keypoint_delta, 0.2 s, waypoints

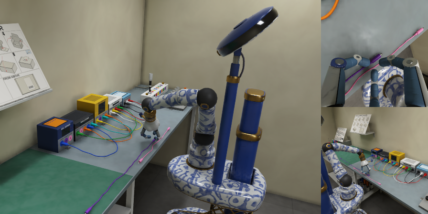R 17 743 1601, 15 90 41, 97 -22 14, 23, tips 0 -20 133, 17 10 133, -17 10 133. Base. Camera 1573, 3 33 94, 100 -8 0

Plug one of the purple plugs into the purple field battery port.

R500503500496501499504499500i500500500m500500500
